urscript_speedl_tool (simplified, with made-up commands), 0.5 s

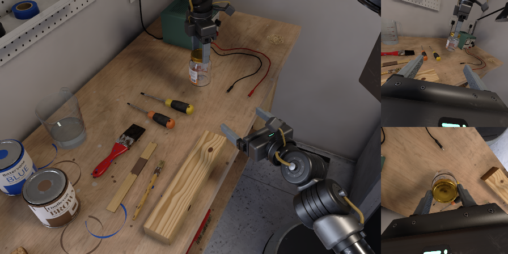R 17 597 843, 0 100 0, 42 0 -91, 60. L 118 607 566, -50 18 85, 86 0 51, 99. Camera 788, -2 74 67, 100 2 0

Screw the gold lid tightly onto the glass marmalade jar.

right: speedl(in_tool([0.006, -0.051, 0.101, 0.00, -0.01, 0.42]), a=5)
right: rq_move(139)
left: speedl(in_tool([0.000, 0.000, 0.000, 0.00, 0.00, 0.00]), a=5)
left: rq_move(26)
